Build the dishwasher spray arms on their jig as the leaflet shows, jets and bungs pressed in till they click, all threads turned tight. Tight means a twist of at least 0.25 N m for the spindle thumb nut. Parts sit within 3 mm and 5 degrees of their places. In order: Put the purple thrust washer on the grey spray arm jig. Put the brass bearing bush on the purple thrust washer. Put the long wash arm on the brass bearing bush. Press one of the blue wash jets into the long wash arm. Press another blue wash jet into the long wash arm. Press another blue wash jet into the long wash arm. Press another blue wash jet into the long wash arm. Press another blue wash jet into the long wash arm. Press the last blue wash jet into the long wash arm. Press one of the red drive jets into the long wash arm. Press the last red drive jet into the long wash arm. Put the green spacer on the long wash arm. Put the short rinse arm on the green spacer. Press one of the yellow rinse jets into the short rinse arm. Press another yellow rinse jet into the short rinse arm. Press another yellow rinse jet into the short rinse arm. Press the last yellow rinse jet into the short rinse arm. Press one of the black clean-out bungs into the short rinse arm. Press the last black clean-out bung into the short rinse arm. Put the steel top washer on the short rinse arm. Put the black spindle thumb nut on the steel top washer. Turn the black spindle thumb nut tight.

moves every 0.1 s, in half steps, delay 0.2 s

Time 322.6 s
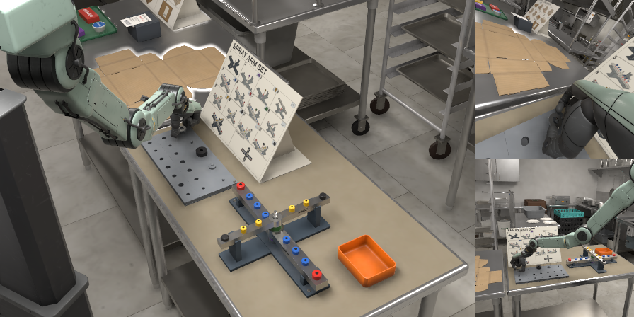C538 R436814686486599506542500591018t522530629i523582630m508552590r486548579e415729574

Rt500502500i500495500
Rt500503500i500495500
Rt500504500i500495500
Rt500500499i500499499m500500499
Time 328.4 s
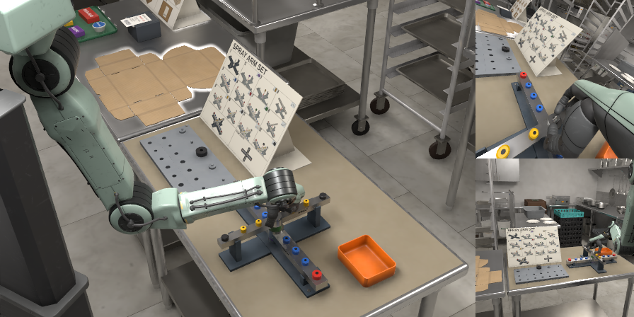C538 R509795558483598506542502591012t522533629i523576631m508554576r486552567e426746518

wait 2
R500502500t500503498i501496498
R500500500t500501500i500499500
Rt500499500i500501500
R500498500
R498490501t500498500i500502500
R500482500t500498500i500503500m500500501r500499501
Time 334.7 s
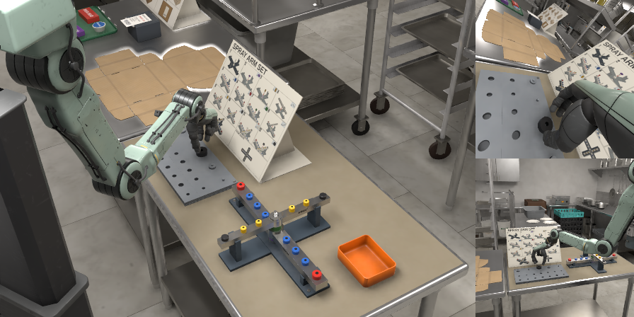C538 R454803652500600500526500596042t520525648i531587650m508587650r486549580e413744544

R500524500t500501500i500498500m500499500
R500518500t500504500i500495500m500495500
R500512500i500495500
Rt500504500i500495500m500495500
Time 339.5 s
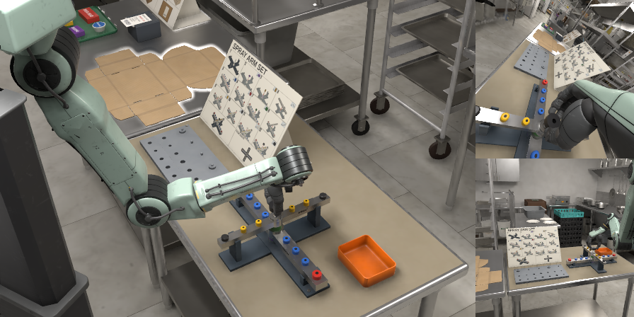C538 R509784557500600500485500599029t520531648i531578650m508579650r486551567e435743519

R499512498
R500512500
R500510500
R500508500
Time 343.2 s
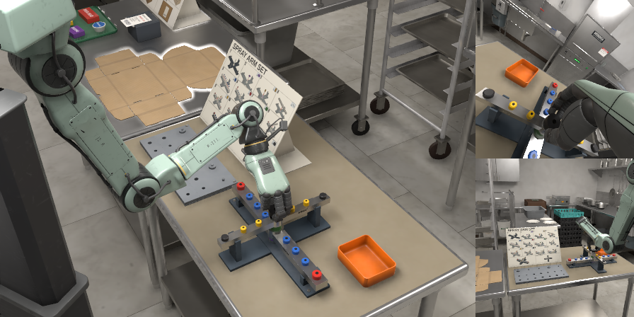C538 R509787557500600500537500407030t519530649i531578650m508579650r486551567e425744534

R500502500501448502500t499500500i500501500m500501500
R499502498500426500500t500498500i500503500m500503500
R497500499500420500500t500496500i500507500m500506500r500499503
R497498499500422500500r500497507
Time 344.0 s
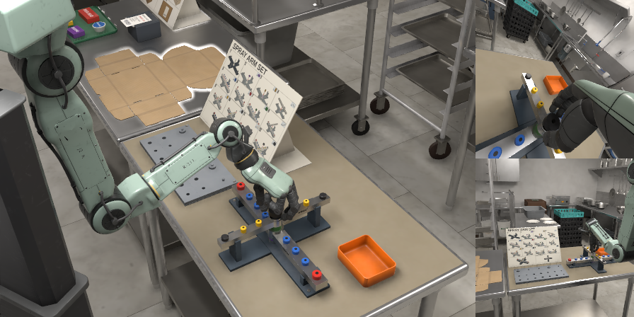C538 R509788557499600499595500470043t519525649i531586650m508586650r486548575e406749519

R499500498502440499500t500501500
R500498500502440499500m501500500
R500498500502440499500
R500500500502442499500
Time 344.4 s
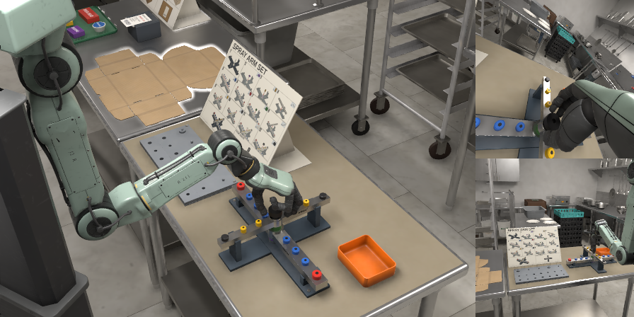C538 R509788557499600499599501516041t519526649i531586650m508586650r486548579e403749517

R502500499500442500500
R502500499500442500500
R502500499502442499500
R500502500500436500500
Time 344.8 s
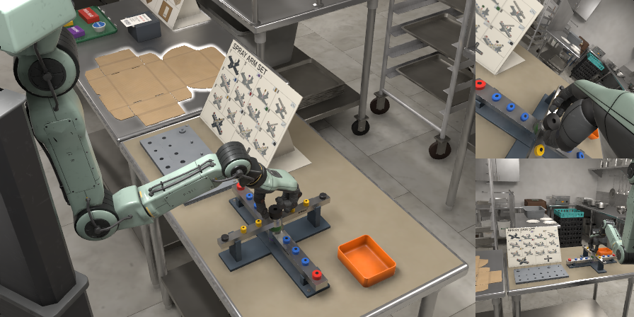C538 R509788557500600499581501558041t519526649i531586650m509586650r486548579e407749517

R500500500500430500500
R500500500499428503500
R503500501499422503500
R503500501499416503500
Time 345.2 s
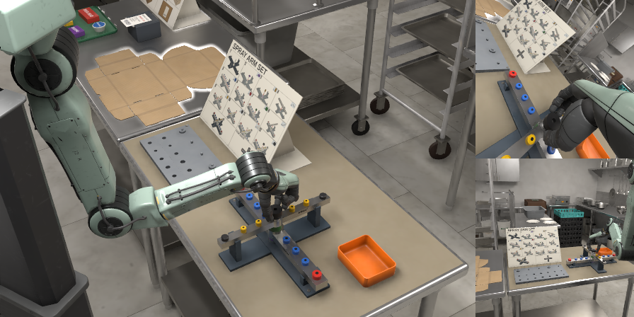C538 R509788557501600500543500590041t519526649i531586650m509586650r486548580e419748518

R500500500499414503500
R500498500499418503500t500502500i500498500m500499500
R500498500499438503500t500505500i500495500m500495500
R500498500499458503500t500508500i500492500m500492500
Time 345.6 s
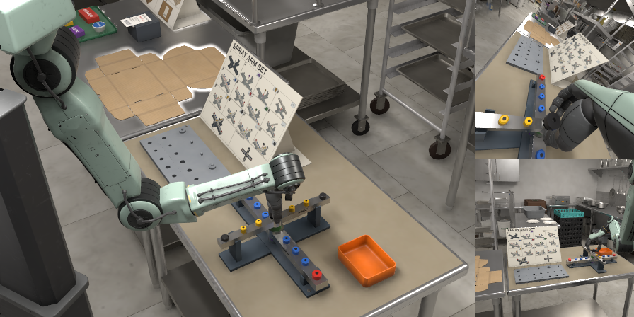C538 R509788557501600500481500598041t519526649i531586650m509586650r486548580e437742520

R498498501499480503500t500510500i500493500m500490500
R499498503500494500500t500499500i499499500m500495500
Rt500506498i499497499m499499499r500500499
Rt501512496i499495498m499497497r500500497
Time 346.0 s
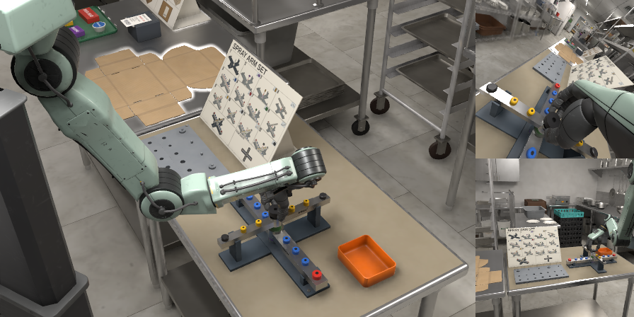C538 R509788557500600500455500590030t519531650i531580650m509579651r486548580e443740521

R500500500498504501500t501515497i499494499r500500496
R500498500500516500500t501514497i499494499m500495499r500500496
R500498500500530500500m500495499r500500497
R498500501500554500500i499493498r500500497
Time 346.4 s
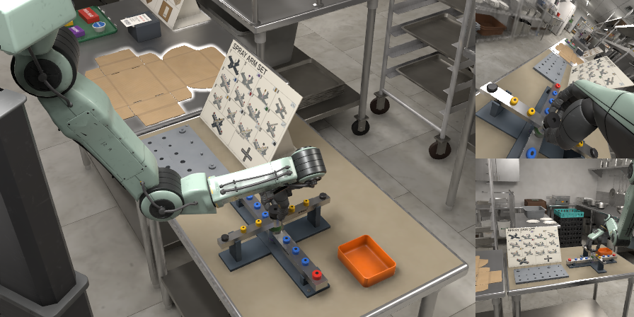C538 R509788557500600500458500591029t519532649i531580650m508579649r486548576e441740521

R498500501500576500500r500501497
R500498500502586499500t501514497r500501497
R500498500501588497500t502516496i499492498m500494498r500501497
R500498500499582498500t502518495i499491497m500493497r500501497
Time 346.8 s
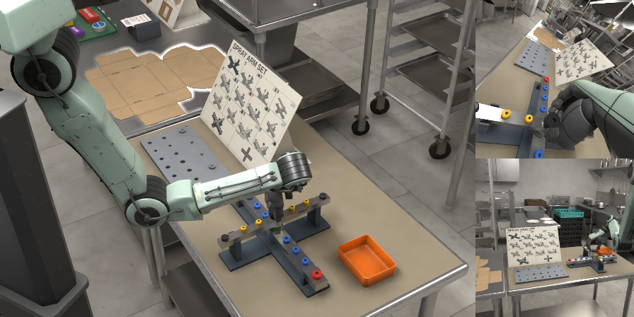C538 R509788557499600500502500600029t519532649i531580650m508579650r486549572e427745518

R501498502501574497500
R501498502501570497500i499491498r500501498
R501496502499566498500r500502499
R501496502499562498500
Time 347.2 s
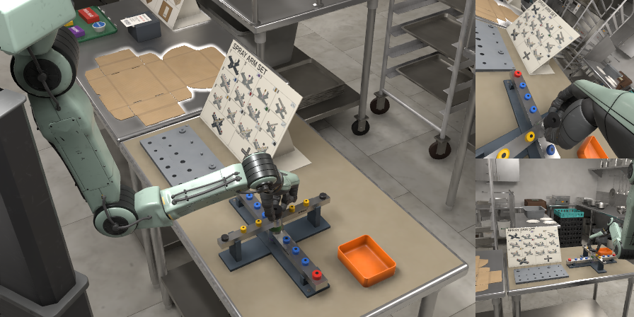C538 R509788557499600500559500581028t519532649i531579650m508579649r486550569e411749518

R501496502501560497500
R501496502501560497500
R501496502499558498500
R503496501499558498500
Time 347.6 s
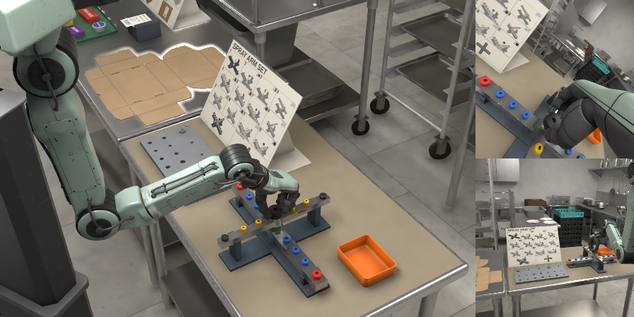C538 R509788557499600500590501544028t518532648i531579650m508579649r486552568e403749517

R503496501499558498500
R504496503499558498500
R504496503500560500500
R503496501500562500500
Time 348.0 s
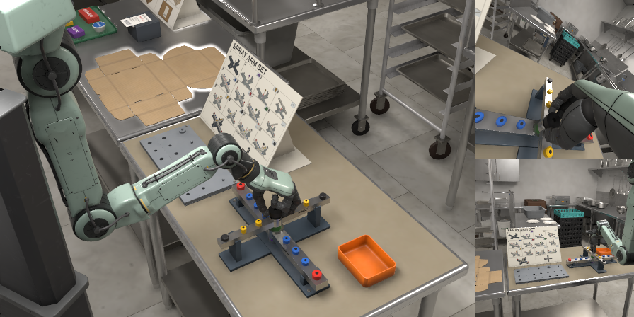C538 R509788557500600500600500501028t518532648i531579650m508579649r486552568e403749517

R503496501498564501500t504519495r500500499
R504496503498570501500
R505498502498574501500
R504498500498580501500
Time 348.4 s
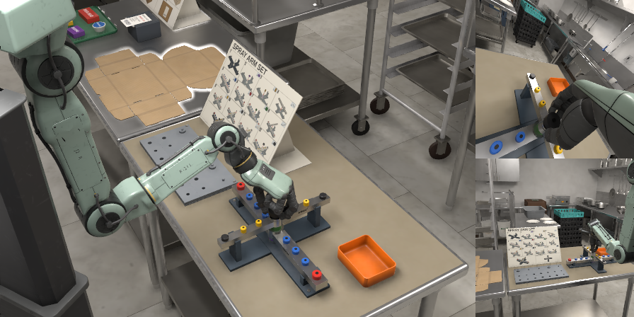C538 R509788557500600501589501454028t518532648i531579650m508579649r486552567e410749523

R504496500498582501500
R504498500498566501500
R504498500498544501500t504515496i499494498m500495498
Rt502506499i500498499m500498499
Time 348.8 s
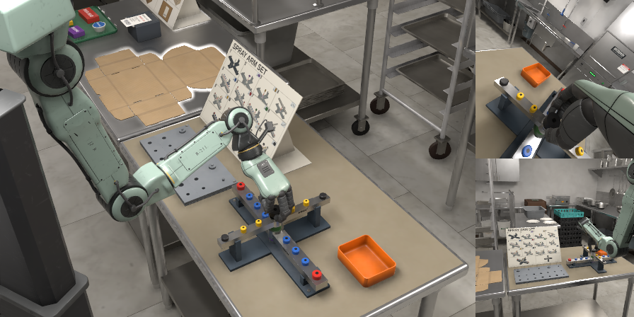C538 R509788557500600500549500413028t518531648i531579650m508579649r486552567e422745532

R504496500498498501500t501500500i500501500m500501500
R504496498500482500500t501500500
R502498499500470500500t501500500i500501500m500501500
R500500500498448501500t501500500i500501500m500501500
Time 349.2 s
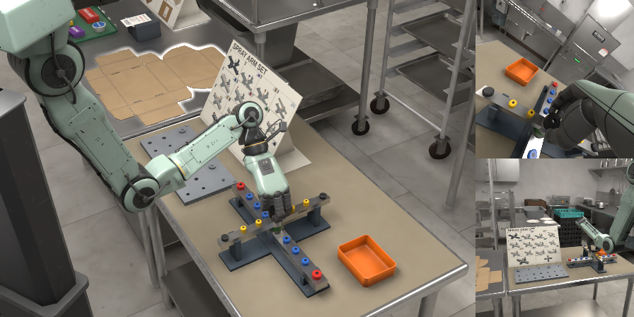C538 R509788557500600500540500408031t517529649i531580650m508580649r486552567e423745533

R500500500500428500500t500498500i500503500m500503500
R499498498500422500500t500496500i500506500m500506500r500499503
R499498498500424500500m500506500r500498506
R500500500499426498500t501499500m500503500r500499506
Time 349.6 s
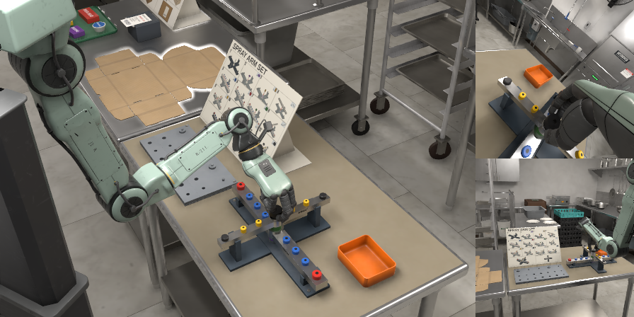C538 R509788557499600500575500434035t518528649i531582650m508582649r486552567e413748525

R500500500501432497500r500499507
R497500499502438499500r500499506
R497500499502440499500r500498505
R499502498500440500500r500499503
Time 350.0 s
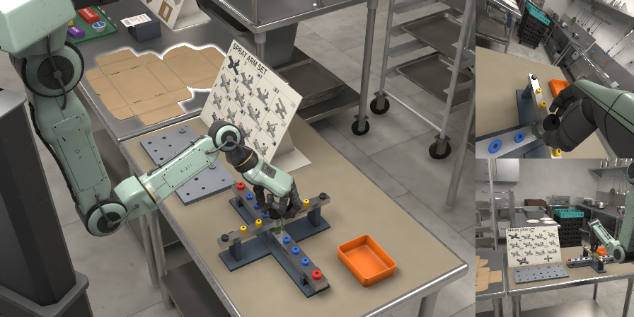C538 R510788557500600499598500482042t519526649i531586650m508587649r487550575e404749518

R502502499500442500500
R500502500502442499500
R499500498502442499500
R499500498500442500500
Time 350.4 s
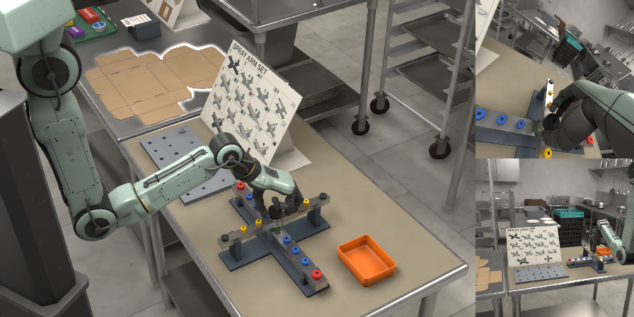C538 R509788557500600499596500528042t519526649i531586650m508587649r487548579e403749517

R500500500500442500500
R502500499501442502500
R500502500499436503500
R500502500500432500500
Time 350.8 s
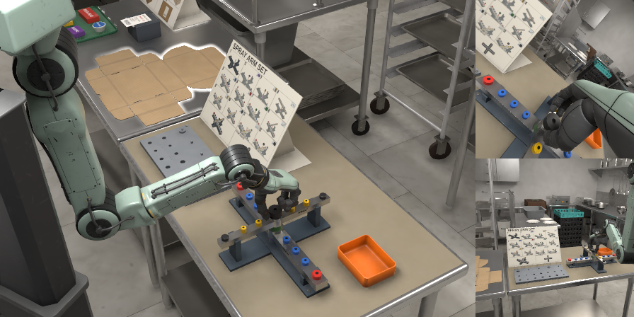C538 R509788557501600500574500567042t519526649i531586650m508587649r487548579e409749517

R502500499501428502500
R502500499499420503500
R500500500499414503500
R500500500499414503500
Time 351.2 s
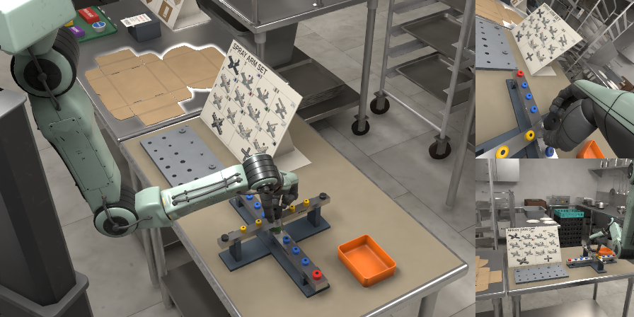C538 R509788557501600500521500598042t519526649i531586650m508587649r487548579e423747518

R500500500499420503500t500502500i500498500
R501500502499438503500t500506500i500495500m500496501
R498498501498458501500t500509500i500492500m500492501
R498498501498480501500t500510500i500490500m500490500
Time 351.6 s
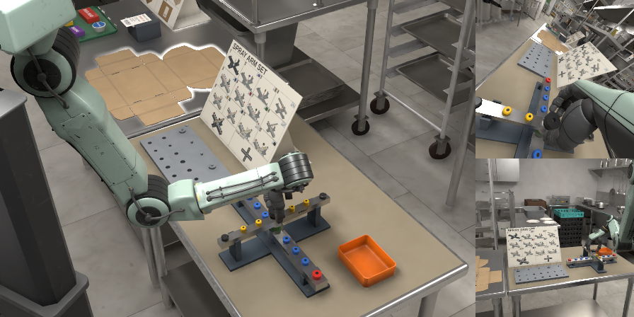C538 R509788557501600501468499595040t519527649i531585650m508586649r487548579e440741520

Rt500499500i499498500m500495500
Rt500503499i499498499m500499499
Rt501510497i499496498m500497498r500500499
Rt502518496i499492498m500494497r500500496
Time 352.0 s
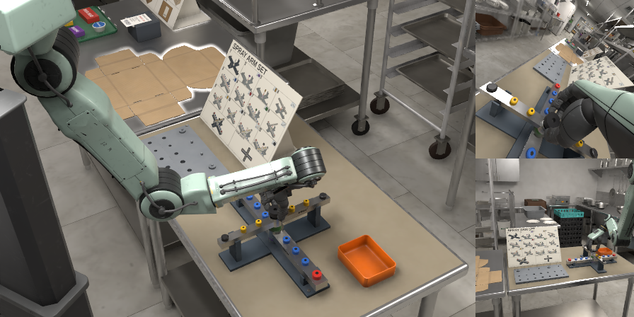C538 R509788557500600500456500590031t519530649i531580650m508579651r487548579e443740521

R499500498500514500500t502521495i499490498m500492497
R500500500500532500500r500500496
R498500501500556500500t502519495m499492497r500500497
R498500501500576500500r500500497
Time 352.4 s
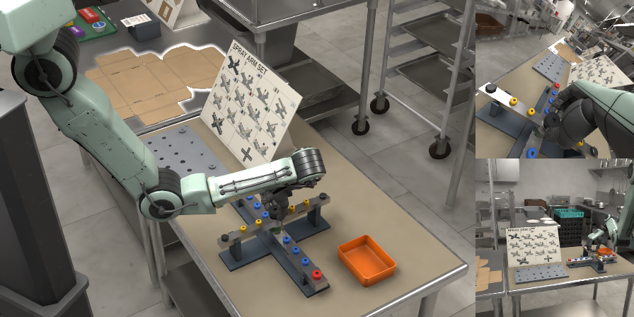C538 R509788557500600500463500593028t519532649i531580650m508579650r487548576e440741520

R498500501500584500500t503519495r500501497
R498500501501586497500
R500498500501582497500r500501497
R500498500501576497500
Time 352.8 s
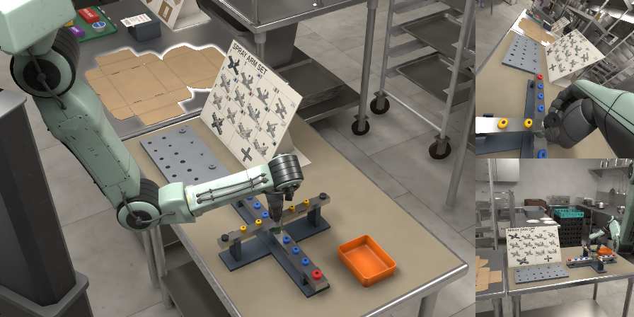C538 R509788557499600500519501598028t518532649i531579650m508579649r487549572e422747518

R501498502499572498500r500501497
R501498502499566498500
R501498502501562497500
R501498502501560497500m500493498r500501499
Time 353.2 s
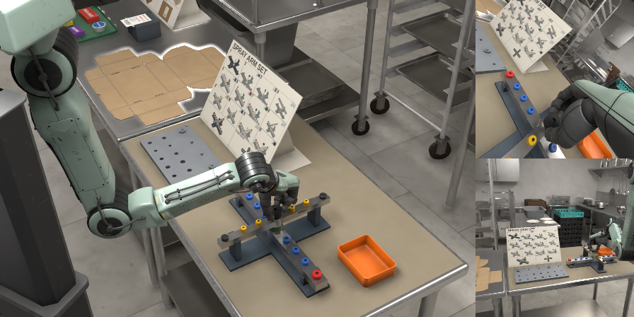C538 R509788557499600500569501572028t518532649i531579650m508578649r486550569e408749517

R501498502499558498500
R501496502499558498500
R502498504499558498500
R504498503499558498500
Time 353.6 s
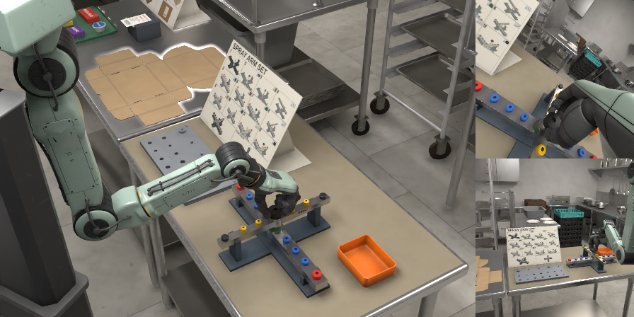C538 R509788557499600500594501534028t518532649i531579650m508579650r486551567e402749517

R504496503499558498500
R504498503500560500500
R504498503500562500500
R504498503498564501500
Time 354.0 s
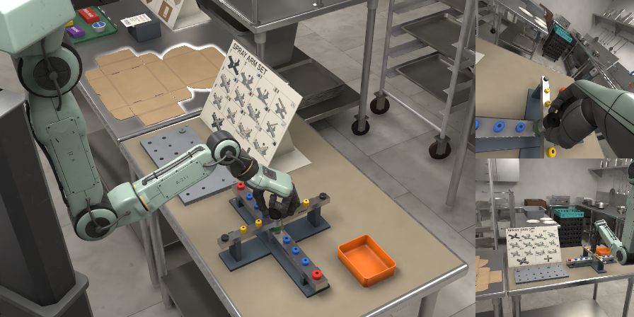C538 R509788557500600500599500490028t518532649i531579650m508578650r486551567e404749518

R504498503498570501500
R505498502500574500500
R504498500500578500500
R504498500498582501500
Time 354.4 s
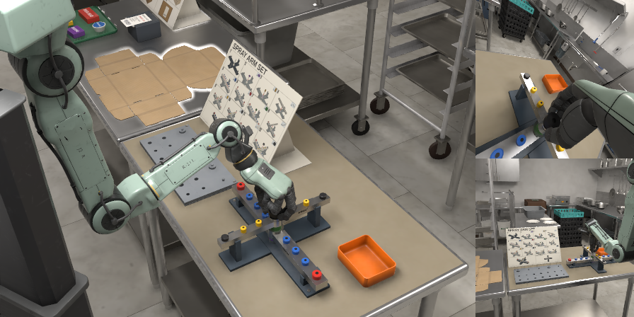C538 R509788557500600501582500442028t518532649i531579650m508578650r486551567e413748525

R504498500498566501500t505520495
R504498500498544501500t504516496i499493498m500494498
Rt502506499i500497499m500498499
R504498500499498503500t500499500i500501500m500501500
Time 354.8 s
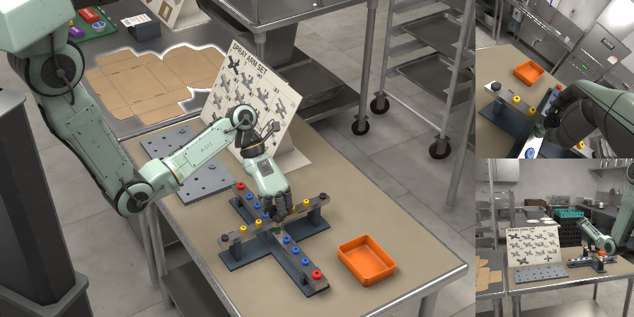C538 R509788557501600500541500409028t517532649i531579650m508578650r486551567e424745534

R504498500499482503500
R503498501500470500500i500501500m500501500
R500500500500448500500t501500500i500501500m500501500
R499500498500426500500t501498500i500503500m500503500
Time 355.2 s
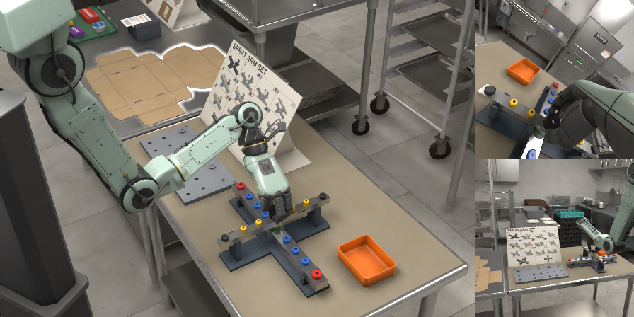C538 R509788557500600500545500411032t517529649i531580650m508580650r486551567e422745532

R499498498499422498500t501495500i500506500m500507500r500499503
R499498498499424498500m500507500r500499506
R500500500502428499500t501498500m500503500r500499506
R500500500502434499500t501501500r500499507
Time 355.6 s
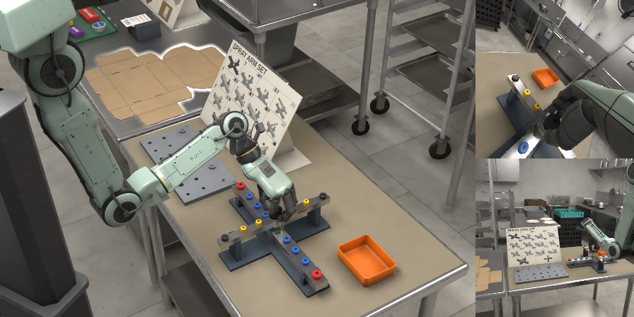C538 R509788557500600499584500446040t518526649i531585650m508585650r487551569e410749523

R500500500501438497500i499500500r500499506
R500500500501440497500r500499505
R497502499500442500500
R499500498500442500500
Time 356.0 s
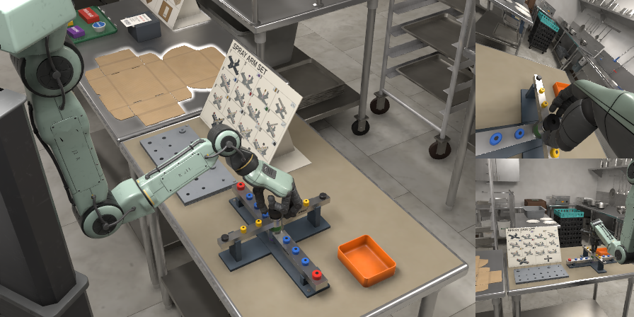C538 R509788557500600499600500494042t519526649i531586650m508586650r487549578e403749517

R500502500500444500500
R500502500500444500500
R502500499501442502500
R501500497501442502500
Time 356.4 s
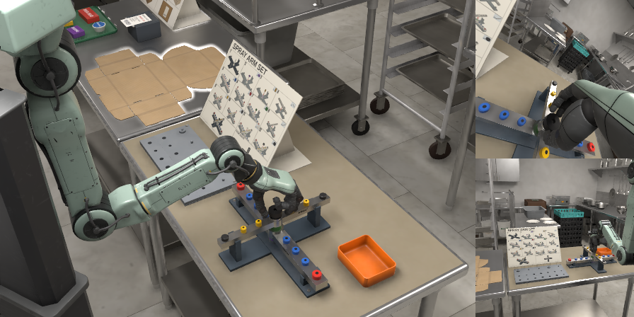C538 R509788557500600499593500537041t519526649i530586650m508586650r487549579e403749517

R500500500500442500500
R500502500501438502500
R502500499501432502500
R502500499501426502500
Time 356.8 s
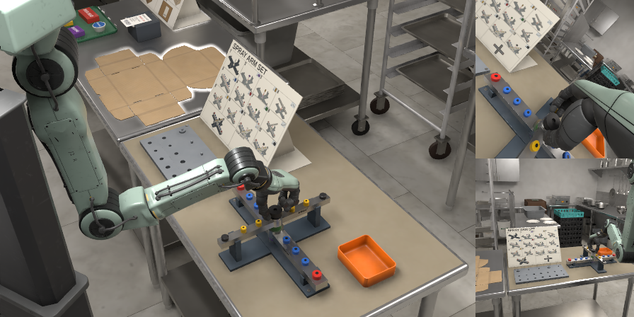C538 R509788557500600500562500579041t519526649i530586650m508586650r487549579e411749518

R500500500499420503500
R500500500498416501500
R500500500499416503500
R500500500499418503500t500503500i500498500m500498500
